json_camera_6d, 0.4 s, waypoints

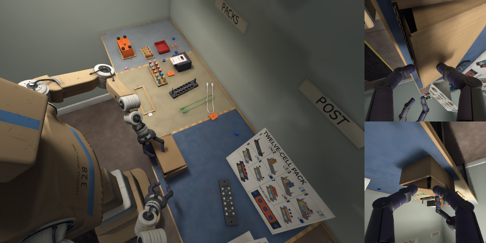R -92 300 847, 14 -21 97, -97 -21 9, 26, tips 0 -22 146, 0 21 147. L -131 164 959, 42 77 49, 88 -48 1, 37, tips 0 28 146, 0 -26 147. Base. Camera 1869, 3 -50 -86
{"right": {"position": [-0.092, 0.300, 0.847], "rotation": [-0.186, 0.955, 0.231, -0.973, -0.212, 0.094], "gripper": 0.026, "thumb": [0.000, -0.022, 0.146], "index": [0.000, 0.021, 0.147]}, "left": {"position": [-0.131, 0.164, 0.959], "rotation": [-0.245, -0.420, 0.874, 0.875, -0.483, 0.013], "gripper": 0.037, "thumb": [0.000, 0.028, 0.146], "index": [0.000, -0.026, 0.147]}, "base": [0.000, 0.000, 0.000]}

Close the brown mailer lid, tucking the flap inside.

{"right": {"position": [-0.089, 0.298, 0.845], "rotation": [-0.132, 0.983, 0.125, -0.989, -0.139, 0.046], "gripper": 0.026, "thumb": [0.000, -0.022, 0.146], "index": [0.000, 0.021, 0.146]}, "left": {"position": [-0.136, 0.172, 0.968], "rotation": [-0.361, -0.363, 0.859, 0.898, -0.383, 0.216], "gripper": 0.042, "thumb": [0.000, 0.030, 0.146], "index": [0.000, -0.029, 0.147]}, "base": [0.000, 0.000, 0.000]}
